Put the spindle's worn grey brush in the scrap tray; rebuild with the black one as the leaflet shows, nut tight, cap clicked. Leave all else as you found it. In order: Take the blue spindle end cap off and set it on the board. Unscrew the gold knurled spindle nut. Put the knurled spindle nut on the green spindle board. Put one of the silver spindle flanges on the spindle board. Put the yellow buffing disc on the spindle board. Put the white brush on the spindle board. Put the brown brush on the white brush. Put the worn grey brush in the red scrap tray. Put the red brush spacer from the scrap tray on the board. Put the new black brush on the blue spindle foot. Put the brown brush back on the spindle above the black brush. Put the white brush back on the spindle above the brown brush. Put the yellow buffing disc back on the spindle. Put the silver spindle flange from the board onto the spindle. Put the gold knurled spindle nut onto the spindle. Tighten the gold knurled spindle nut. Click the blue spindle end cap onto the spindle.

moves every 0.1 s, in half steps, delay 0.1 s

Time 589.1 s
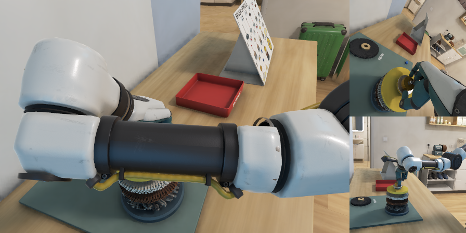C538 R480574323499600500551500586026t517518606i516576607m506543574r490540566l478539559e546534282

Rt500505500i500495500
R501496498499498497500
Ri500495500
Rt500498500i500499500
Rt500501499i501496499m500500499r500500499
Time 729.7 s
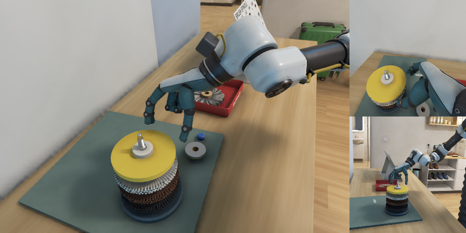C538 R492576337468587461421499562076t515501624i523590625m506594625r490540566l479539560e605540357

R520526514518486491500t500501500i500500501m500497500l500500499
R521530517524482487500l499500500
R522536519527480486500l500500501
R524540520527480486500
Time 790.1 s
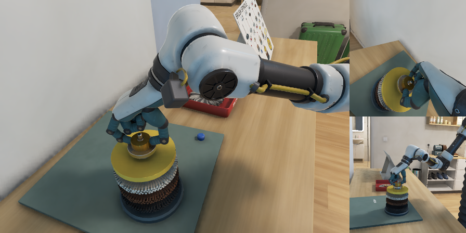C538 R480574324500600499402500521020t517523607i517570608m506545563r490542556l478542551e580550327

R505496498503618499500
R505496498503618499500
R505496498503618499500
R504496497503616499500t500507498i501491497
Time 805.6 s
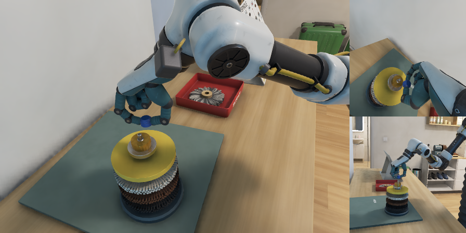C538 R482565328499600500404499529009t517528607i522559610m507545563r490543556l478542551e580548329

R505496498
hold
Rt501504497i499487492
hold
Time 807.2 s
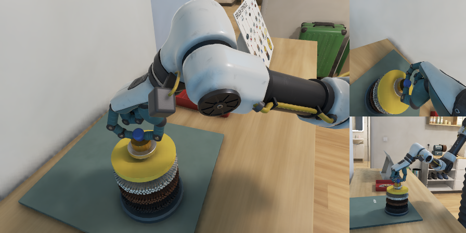C538 R479570324495600508405493529008t518529607i524558608m507545563r490543556l478542551e579551319

R504514500
R504506500t502504498
R503500499
R503496499
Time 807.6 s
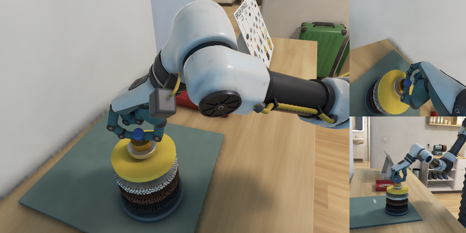C538 R479570324495600508405493529008t519529606i524558608m507545563r490543556l478542551e579551319

R503494499
hold
hold
R503496499493500501500
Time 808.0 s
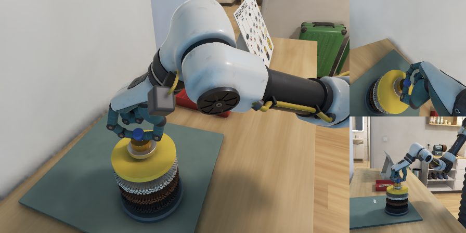C538 R479570324496600508404494529008t520529607i524558609m507545563r490543556l478542551e579551319

R503496499482500505500
R504498502472500507500
R504498502468500507500
R504498502463500507500
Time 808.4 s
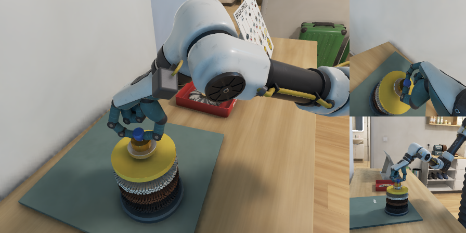C538 R479570324493600494405495530008t520529607i524558609m507545563r490543556l478542551e581550325

R502498501463500507500
R503498499468500507500
R503496499472500507500
R503496499480500506500
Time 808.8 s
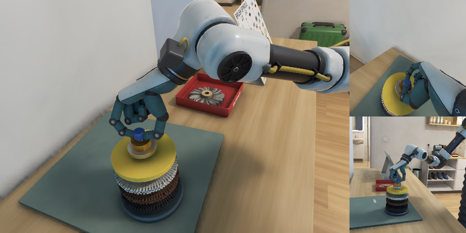C538 R479570324488595471405498531008t520529607i524558609m507545563r490543556l478542551e585547338

R503496499488500503500
R501496498495500502500
R501498498497500501500
hold
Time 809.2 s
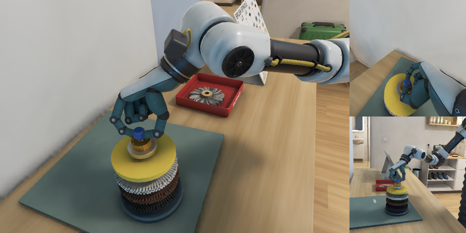C538 R479570324486592463405498531008t520529607i524558609m507545563r490543556l478542551e587545343

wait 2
R503500499
R503502499
R501504498
R502504496
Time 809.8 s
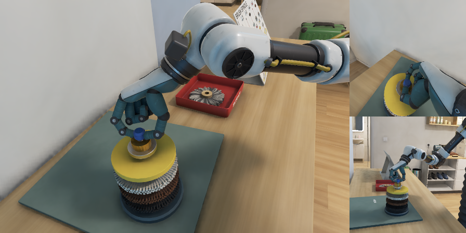C538 R479570324486592463405498531008t520529607i524558609m507545563r490543556l478542551e588545343

R502504496
R504508497
hold
hold
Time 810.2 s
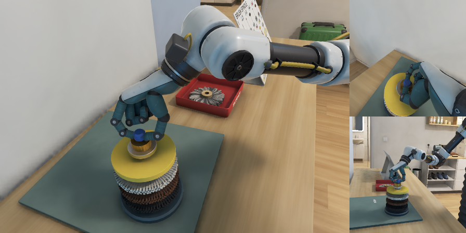C538 R479571324486592463405498531008t520529607i524558609m507545563r490543556l478542551e588545343

R501510498
R501514498
hold
R504514497
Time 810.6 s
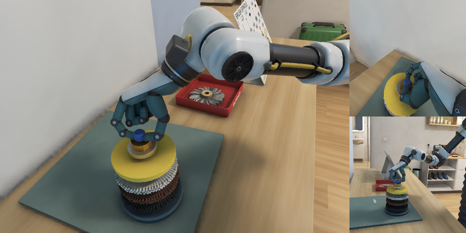C538 R479571324485592463405498531008t520529607i524558608m507545563r490543556l478542551e588545343

hold
hold
R504508497
R504500497
R502496496
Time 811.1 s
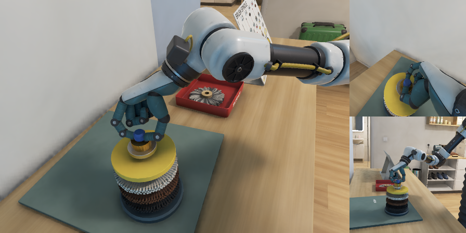C538 R479571324485592463405497531008t520529607i524558609m507545563r490543556l478542551e588546343

R502494496
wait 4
R502494496
hold
hold
Rt501502498i498492496
R503496499500498500500t501500500i500499500
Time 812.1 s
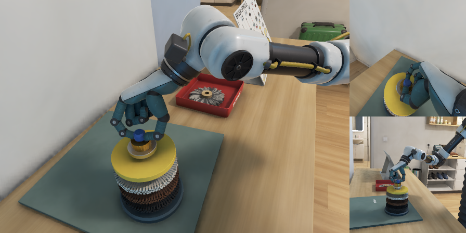C538 R479571324486592463405498531008t520529607i524558609m507545563r490543556l478542551e588545343

Rt500498500i501502500
R501498498500500500500t499496500i501504500
Rt498490499i500513499m500499503r500499502l500499501
R503494499t497483506i496526503m500499507r500500504l501498505
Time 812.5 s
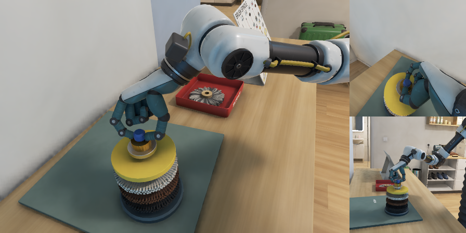C538 R479571324487592462405499530011t520527607i524561609m507545563r490543556l478542551e588545343

R505480504t495486508i494521507m500498507r500499504l500499503
R507466512t496491507m500500506r500497504l501498505
R511456514i495502504m500500505r500497504l500499504
R515452511504500500500r500499504l501499504
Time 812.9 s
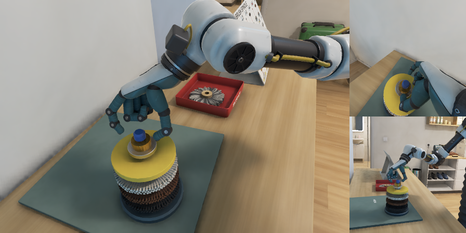C538 R479568325486592462405498531039t515511615i519585615m507543570r490542560l478540555e588543346

R520448505512500494500i497499500r500501503
R525446499519500492500t501500500r500500502
R532440493525500490500r500500502l500500501
R537438491527500489500
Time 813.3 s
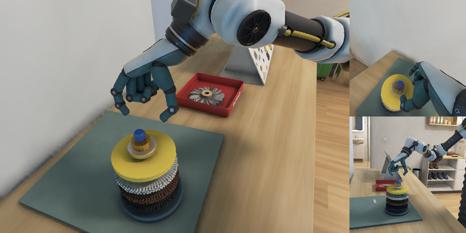C538 R483558327489595469405499531039t515510615i515584617m507543574r490541565l479539559e587540350

R533448491525500490500
R523460493519500493500
R513480495509500495500
R505490498504500497500
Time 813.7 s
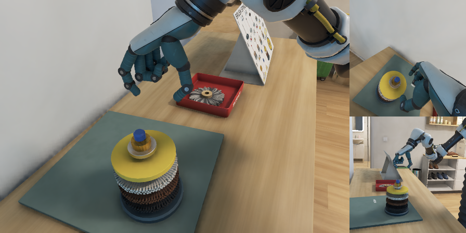C538 R490548326495599485405500531039t515509615i515584616m507543574r490540566l478539560e583541346

hold
hold
hold
hold
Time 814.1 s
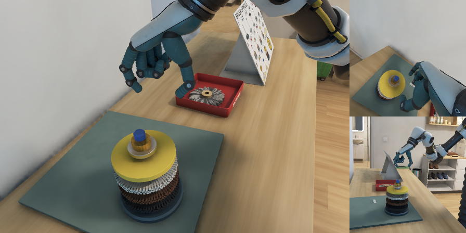C538 R490547326496599487405500531039t515509615i515584616m507543574r490540566l478539560e582541345

hold
hold
hold
hold
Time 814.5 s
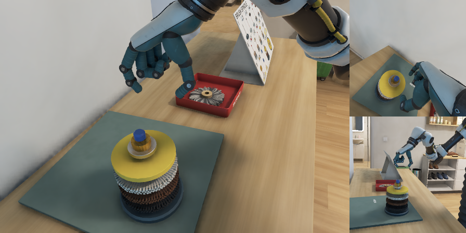C538 R490547326496599487405500531039t515509615i515584616m507543574r490540566l478539560e582541345

hold
hold
hold
hold
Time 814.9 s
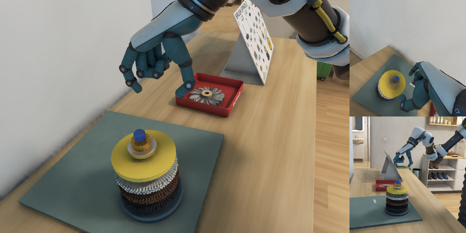C538 R490547326496599487405500531039t515509615i515584616m507543574r490540566l478539560e582541345

done
